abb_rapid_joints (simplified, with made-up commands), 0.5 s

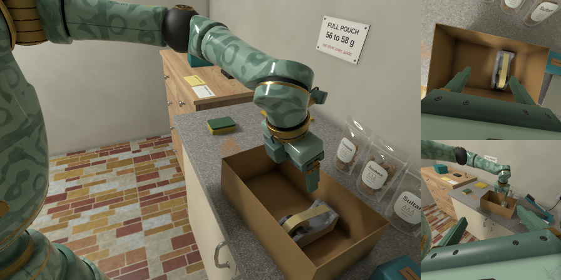R joints 31 29 -10 135 -124 90 -61, 379 -76 1238, 26 91 -32, 93 -15 34, 110. L joints 84 39 -89 74 -147 99 57, 596 337 1033, 21 28 -93, 77 -63 -2, 85. Torso joints 426. Camera 600 -74 1375, -35 74 -58, 90 43 -1
T_ROB_R: MoveAbsJ [31.1,29.2,-10.0,135.3,-123.5,90.2,-60.6], v10, fine, tool0;
T_ROB_R: g_MoveTo 110.0;
T_ROB_L: MoveAbsJ [84.3,39.1,-89.3,73.5,-147.0,99.4,57.3], v10, fine, tool0;
T_ROB_L: g_MoveTo 84.9;
Set_torso [426.5];

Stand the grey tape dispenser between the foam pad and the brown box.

T_ROB_R: MoveAbsJ [31.2,29.2,-10.0,135.3,-123.4,90.3,-60.6], v10, fine, tool0;
T_ROB_L: MoveAbsJ [84.5,29.4,-90.1,61.1,-145.3,96.5,56.6], v100, fine, tool0;
